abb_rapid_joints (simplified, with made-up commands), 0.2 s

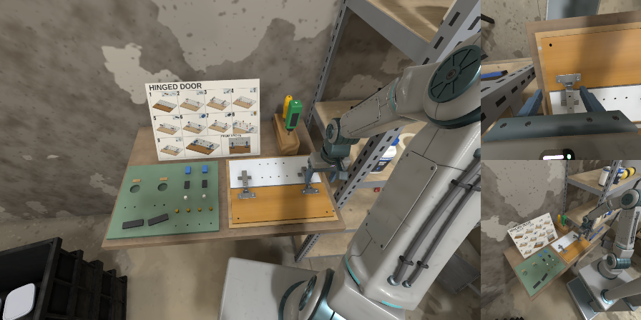R joints 26 24 23 125 -17 33 -4, 464 -39 70, 1 0 -100, -23 97 0, 74. Torso joints 545. Base. Camera -1 162 687, 63 10 -77, 16 -99 0
MoveAbsJ [25.6,24.3,23.1,124.6,-16.5,33.2,-3.7], v10, fine, tool0;
g_MoveTo 74.2;
Set_torso [544.5];
Set_base [0.0,0.0,0.0];

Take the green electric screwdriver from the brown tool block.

MoveAbsJ [28.1,19.9,26.6,123.6,-12.0,32.1,-6.9], v300, fine, tool0;
g_MoveTo 82.9;
